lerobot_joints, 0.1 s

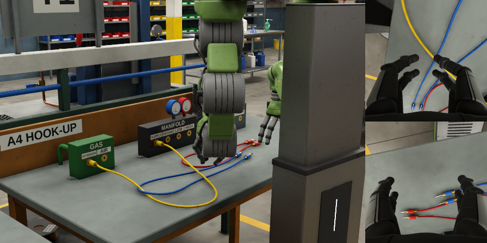R joints 29 -38 56 99 109 161 -11, 318 -330 93, 0 0 -100, 0 100 0, 126, tips 18 -74 147, 18 74 147, -18 74 147, -18 -74 147. L joints -37 -38 57 96 115 154 3, 299 28 83, -1 0 -100, 86 51 -1, 29, tips 19 23 147, 18 -23 146, -18 -22 147, -18 22 147. Torso joints 732. Base. Camera -849 1053 609, 76 -60 -25, -62 -79 0
{"right_j1.pos": 29.2, "right_j2.pos": -37.6, "right_j3.pos": 56.0, "right_j4.pos": 98.9, "right_j5.pos": 108.6, "right_j6.pos": 161.0, "right_j7.pos": -10.6, "right_grip.pos": 100, "right_thumb_x.pos": 18.4, "right_thumb_y.pos": -73.8, "right_thumb_z.pos": 146.7, "right_index_x.pos": 18.4, "right_index_y.pos": 73.7, "right_index_z.pos": 146.7, "right_middle_x.pos": -18.4, "right_middle_y.pos": 73.7, "right_middle_z.pos": 146.7, "right_ring_x.pos": -18.4, "right_ring_y.pos": -73.6, "right_ring_z.pos": 146.7, "left_j1.pos": -37.4, "left_j2.pos": -38.0, "left_j3.pos": 56.9, "left_j4.pos": 95.9, "left_j5.pos": 114.9, "left_j6.pos": 154.2, "left_j7.pos": 2.9, "left_grip.pos": 23, "left_thumb_x.pos": 18.7, "left_thumb_y.pos": 22.5, "left_thumb_z.pos": 146.6, "left_index_x.pos": 18.4, "left_index_y.pos": -22.7, "left_index_z.pos": 146.4, "left_middle_x.pos": -18.4, "left_middle_y.pos": -22.4, "left_middle_z.pos": 146.6, "left_ring_x.pos": -18.4, "left_ring_y.pos": 22.5, "left_ring_z.pos": 146.5, "t1.pos": 732.3, "forward.pos": 0.0, "left.pos": 0.0, "turn_left.pos": 0.0}

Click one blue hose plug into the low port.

{"right_j1.pos": 29.2, "right_j2.pos": -37.5, "right_j3.pos": 55.9, "right_j4.pos": 98.8, "right_j5.pos": 108.6, "right_j6.pos": 160.9, "right_j7.pos": -10.6, "right_grip.pos": 100, "right_thumb_x.pos": 18.4, "right_thumb_y.pos": -73.8, "right_thumb_z.pos": 146.7, "right_index_x.pos": 18.4, "right_index_y.pos": 73.6, "right_index_z.pos": 146.7, "right_middle_x.pos": -18.4, "right_middle_y.pos": 73.6, "right_middle_z.pos": 146.7, "right_ring_x.pos": -18.4, "right_ring_y.pos": -73.6, "right_ring_z.pos": 146.7, "left_j1.pos": -37.5, "left_j2.pos": -37.9, "left_j3.pos": 56.9, "left_j4.pos": 95.8, "left_j5.pos": 114.9, "left_j6.pos": 154.2, "left_j7.pos": 2.9, "left_grip.pos": 23, "left_thumb_x.pos": 18.7, "left_thumb_y.pos": 22.5, "left_thumb_z.pos": 147.1, "left_index_x.pos": 18.4, "left_index_y.pos": -22.7, "left_index_z.pos": 146.1, "left_middle_x.pos": -18.4, "left_middle_y.pos": -22.3, "left_middle_z.pos": 146.6, "left_ring_x.pos": -18.4, "left_ring_y.pos": 22.4, "left_ring_z.pos": 146.6, "t1.pos": 732.3, "forward.pos": 0.4, "left.pos": -1.3, "turn_left.pos": -0.1}
